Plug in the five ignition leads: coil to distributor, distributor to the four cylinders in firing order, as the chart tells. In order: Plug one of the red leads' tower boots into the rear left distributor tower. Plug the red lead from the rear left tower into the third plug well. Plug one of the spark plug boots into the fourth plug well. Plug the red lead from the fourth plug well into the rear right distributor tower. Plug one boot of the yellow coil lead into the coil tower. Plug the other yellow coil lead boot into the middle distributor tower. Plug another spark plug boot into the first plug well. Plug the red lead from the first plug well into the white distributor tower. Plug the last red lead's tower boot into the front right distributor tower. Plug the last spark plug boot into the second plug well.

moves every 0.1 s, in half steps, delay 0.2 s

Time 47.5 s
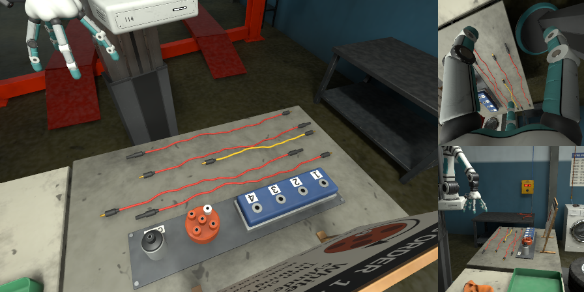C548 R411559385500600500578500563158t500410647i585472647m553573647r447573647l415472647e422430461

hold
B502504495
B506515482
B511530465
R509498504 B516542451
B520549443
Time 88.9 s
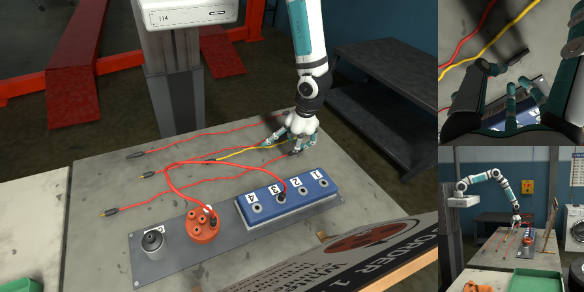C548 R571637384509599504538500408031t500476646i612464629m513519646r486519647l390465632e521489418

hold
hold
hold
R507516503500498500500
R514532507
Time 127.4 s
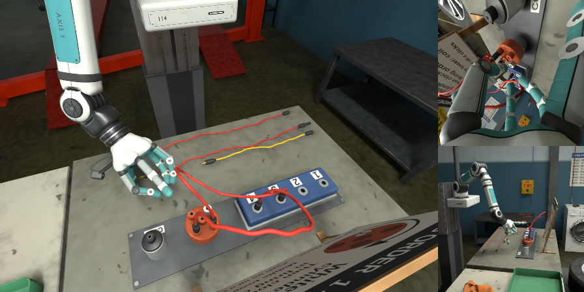C548 R468611324561570463554497584031t500477647i613464629m514519646r486519646l391465633e440477395

R560490519500512496500
R559488514500512496500
R560488509499512498500
R560486502497514499500
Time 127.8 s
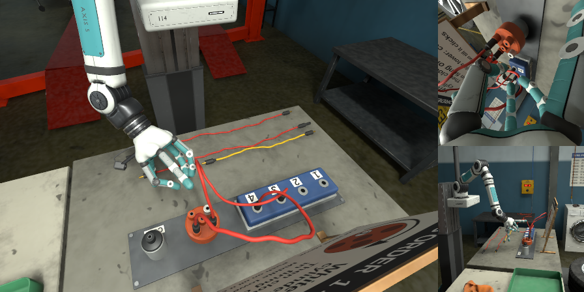C548 R480609328561568459559495580031t500477647i613464629m514519646r486519646l391465633e447474395

R562486496496514498500
R558486491494512499500r500500501
R556486483494512499500
R554484477493510500500
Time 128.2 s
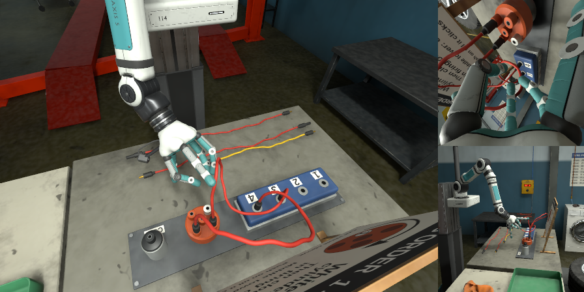C548 R493607328557567453567495574031t500477647i613464629m514519646r486519646l391465633e457470397

R551486472493510500500
R546486468492508498500
R536488475493506497500
R524490482494504499500
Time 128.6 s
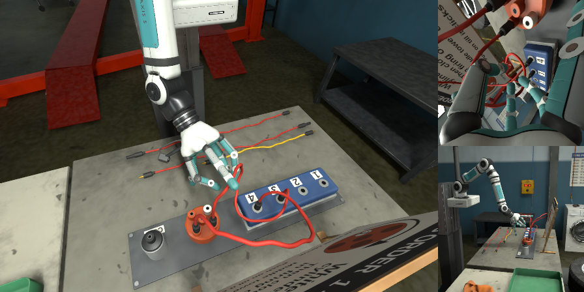C548 R507604322553564444573498568031t500477647i613464629m514519646r486519647l391465633e468470398

R511494491r499500499
R503498498
hold
hold
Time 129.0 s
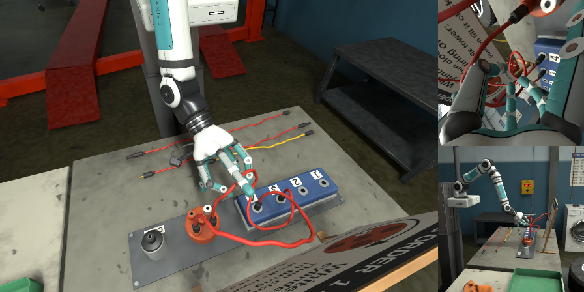C548 R512602318552562441575500566031t500477647i613464629m514519646r486519647l391465633e471471398

Rr500501501
hold
hold
hold
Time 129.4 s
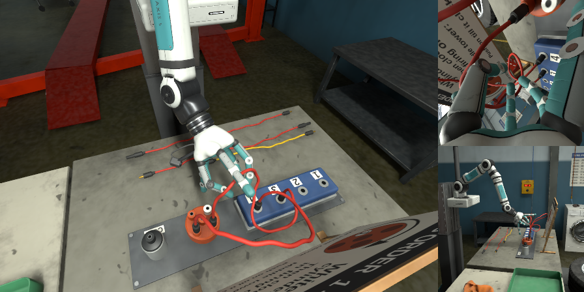C548 R512602318552562441575500566031t500477647i613464629m514519646r486519647l391465633e471471398

hold
R497498502
hold
Rr499500500
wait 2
R507498486
R519496471
R527496461
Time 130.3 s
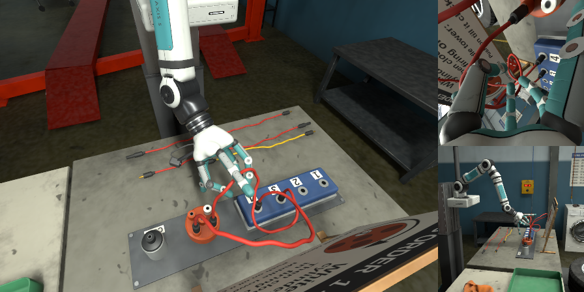C548 R512602318552562441575500566031t500477647i613464629m514519646r486519647l391465633e471471398

R526496459
R520496468
R513496480
R497494507r500501500
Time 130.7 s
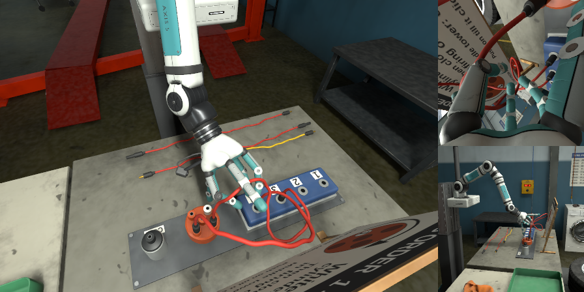C548 R517602310552562441575500566031t500477647i613464629m514519646r486519647l391465633e474475396

R478494536
R457492563t500499500
R446494582501500502500
R442496592506500506500
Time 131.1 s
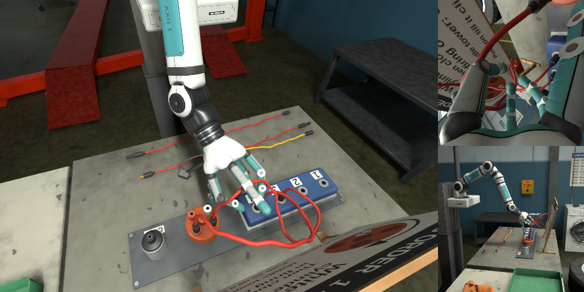C548 R517601311552562441575500566031t500477647i613464629m514519646r486519647l391465633e473473397

R446500594514500510500
R448504593516498514500
R451506591517498515500t500501500
R460506578515500512500r500499500
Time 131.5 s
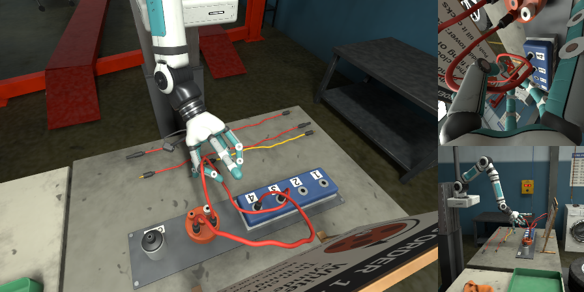C548 R505601330549566444575500566032t500476647i613464629m514519646r486520647l391465633e468464402

R468504561510500508500
R481502533506500506500
R493500512
hold
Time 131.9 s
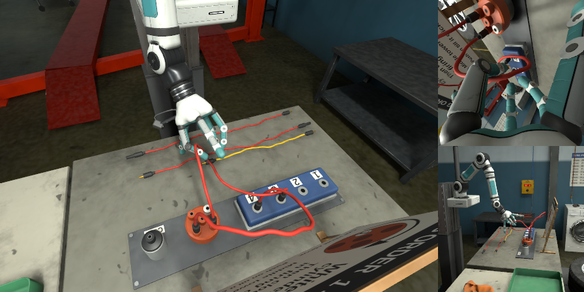C548 R496603347543576451575500566031t500476647i613464629m514519646r486519647l391465633e465458407

hold
hold
hold
hold
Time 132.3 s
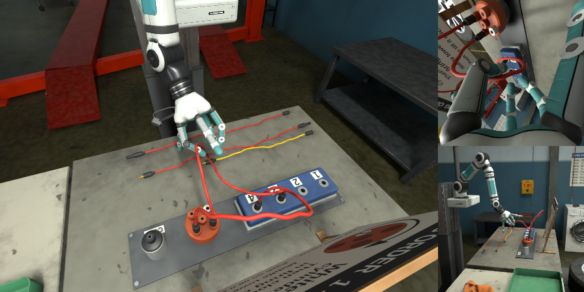C548 R495603348542577452575500566031t500476647i613464629m514519646r486519647l391465633e464457408

hold
hold
hold
hold
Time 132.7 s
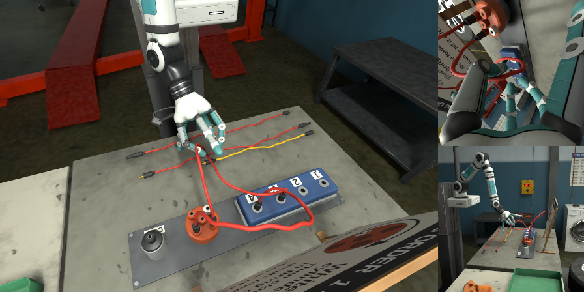C548 R495603348542577452575500566031t500476647i613464629m514519646r486519647l391465633e464457408

R512490490497498499500t500497499m502503500r498503500
R529480474494498499500t500492499m504506500r496506500
R538476466492500498500t500488499m506508500r494508500
R540474465492502498500t500485499m507509500r494509500
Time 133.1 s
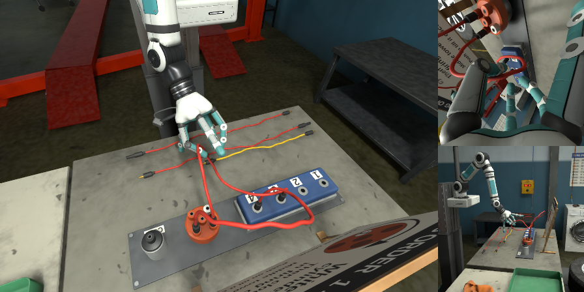C548 R497602346543576451574501567035t500474646i613464629m515520646r485520647l391465633e465457408

R541474464492504498500t500488500m507510501r493509500
R540474463493504497500t500491501m507510501r493510500
R538478459493504497500t500493501m507510500r493510500
R537480457493506497500t500492501m507509500r493510500
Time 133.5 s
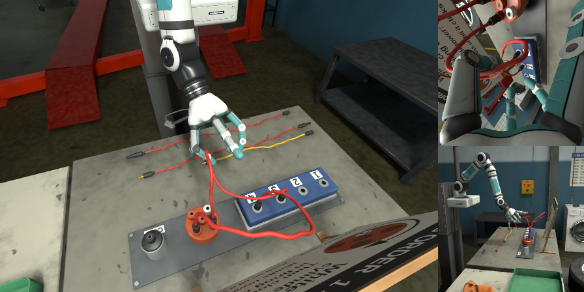C548 R507596337543572446576504565066t500457646i613464629m523532647r476532647l391465633e471457409

R537484457495508496500t500490500m507509500r493509500
R536486456497508495500t500488500m506509500r494509500
R534488452496508493500t500490500
R533490451494510494500t500493500
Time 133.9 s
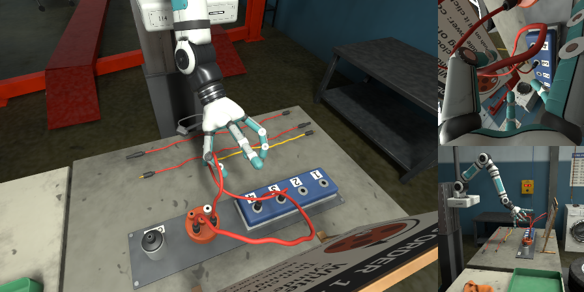C548 R515593328542569442579504562089t500447647i613464629m531542647r469542647l391465633e475458409

R530494450496510493500
R530496450496508493500
R529494448496506493500
R528496451497506495500t500501500
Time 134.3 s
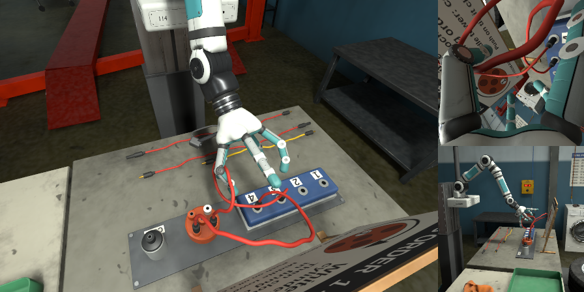C548 R523591317541566437583502556102t500438647i613464629m533547647r466547647l391465633e479462407

R522496460497504495500t500502500
R515496471495502496500t500503500
R506496484t500503500
Rt500503500
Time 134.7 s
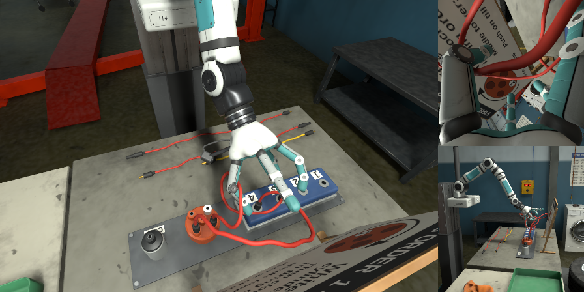C548 R529591306541562433585500553101t500440647i613464629m534547647r466547647l391465633e482468403

hold
hold
R493490519502500499500
R486480537503500501500
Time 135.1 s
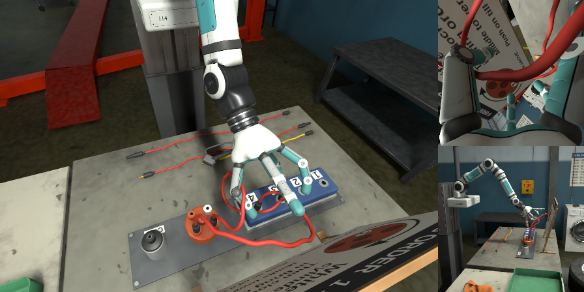C548 R529590305541562433585500553099t500442647i613464629m534547647r466547647l391465633e482468403

R480466553506500501500
R476460563509498504500
R473460569512498504500
R472464572512500504500
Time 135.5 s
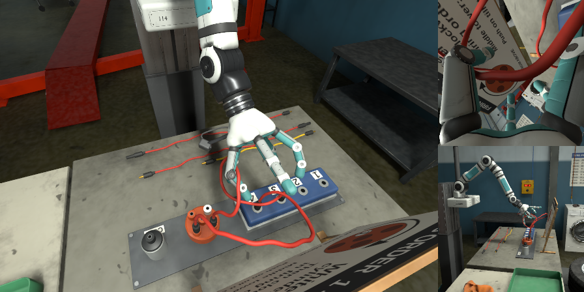C548 R526584316541565436585499553099t500442647i613464629m534547647r466547647l391465633e480459410

R472470575513500506500
R471476578514498507500
R469484577513498509500
R469492577514500510500
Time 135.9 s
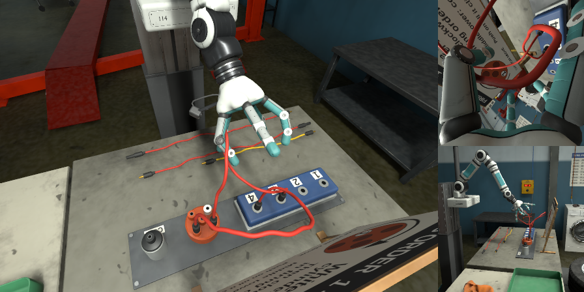C548 R520579330538572442585497553099t500442647i613464629m534547647r466547647l391465633e477450418

R467502578514500510500
R467508578514500510500
R467510578514502510500
R467510575514500510500
